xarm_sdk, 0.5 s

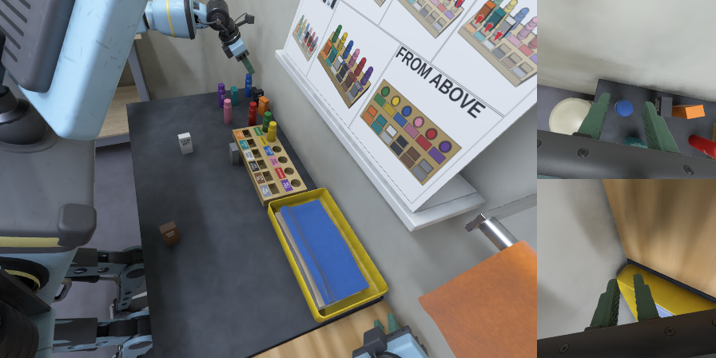R 656 -385 866, 62 49 -61, -71 0 -71, 20. L 659 503 921, 50 -1 -86, 0 -100 1, 43. Base. Camera 348 -407 1440, 29 58 -77, 93 -35 9
right.set_servo_cartesian([655.8, -385.4, 865.7, -130.9, 20.5, -68.2])
right.set_gripper_position(151)
left.set_servo_cartesian([659.4, 503.1, 920.5, 179.5, -30.2, 0.1])
left.set_gripper_position(331)
base.move(0.0, 0.0, 0.0)

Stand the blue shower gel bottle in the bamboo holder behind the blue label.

right.set_servo_cartesian([655.9, -385.4, 865.6, -130.9, 20.5, -68.2])
left.set_servo_cartesian([659.7, 502.4, 911.7, 179.5, -30.1, 0.2])
base.move(0.0, 0.2, 0.0)
